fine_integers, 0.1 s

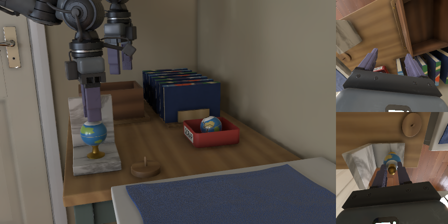R 272 53 120, 0 0 -100, 67 -74 0, 31. L 222 309 182, 0 0 -100, -4 100 0, 76. Base. Camera 650 -561 312, -31 91 -27, 95 31 -2
27201,5349,12012,-29314,-11244,44,3077,22176,30947,18165,584,-31384,-2,7573,0,0,0

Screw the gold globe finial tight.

27252,5365,12103,-27380,-15382,51,3077,22174,30942,18159,591,-31390,-3,7573,-5,-10,1
